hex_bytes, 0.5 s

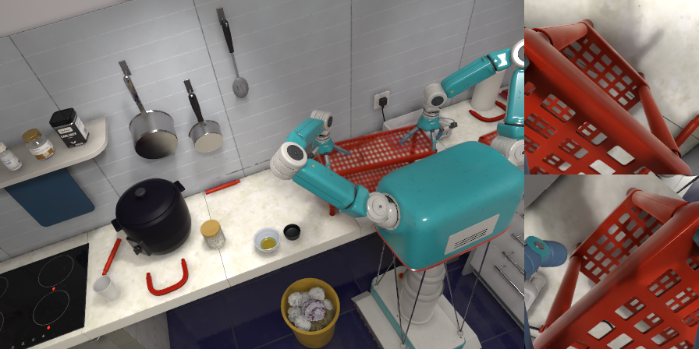R 493 1037 1132, -2 100 0, -99 -2 -13, 126, tips 0 -49 121, 71 0 122, 0 98 106, -80 0 119. L 81 1036 1077, 1 100 -1, -99 1 -13, 126, tips 0 98 105, 72 0 121, 0 -101 104, -79 0 119. Base. Camera 1297, -12 70 71, 99 17 0

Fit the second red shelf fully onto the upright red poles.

80480183B8008008000008008008008008008008008008008008008007FB807832800800800000800800800800800800800800800800800800800800800
